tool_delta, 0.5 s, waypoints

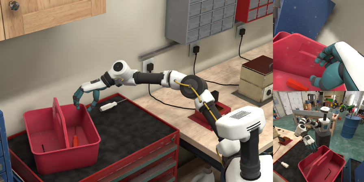R -205 1006 1633, -32 92 -21, -93 -34 -12, 32, tips 15 24 124, 21 71 126, 4 71 126, -13 71 122, -28 73 109. Camera 1205, 1 49 87, 100 -2 0

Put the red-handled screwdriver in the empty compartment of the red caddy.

done
